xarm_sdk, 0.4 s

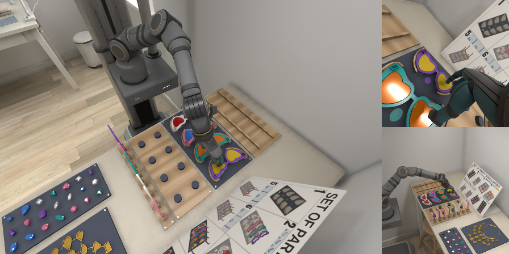R 630 67 864, -16 -1 -99, 98 9 -16, 46, tips 13 -1 102, 13 80 103, 5 37 62. Base. Camera 830 -128 1434, -50 29 -82, 52 85 -2
arm.set_servo_cartesian([630.3, 66.7, 863.8, -170.9, -0.2, 95.3])
arm.set_gripper_position(490)
arm.move_thumb(12.5, -0.9, 101.9)
arm.move_index(12.6, 79.7, 102.8)
arm.move_middle(5.3, 36.6, 62.1)
base.move(0.0, 0.0, 0.0)

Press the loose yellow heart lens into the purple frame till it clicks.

arm.set_servo_cartesian([630.1, 67.3, 855.1, -170.8, -0.3, 95.3])
arm.set_gripper_position(493)
arm.move_thumb(12.5, -1.4, 101.9)
arm.move_index(13.1, 79.9, 102.8)
arm.move_middle(5.3, 36.7, 61.8)
base.move(-0.1, 0.2, 0.0)
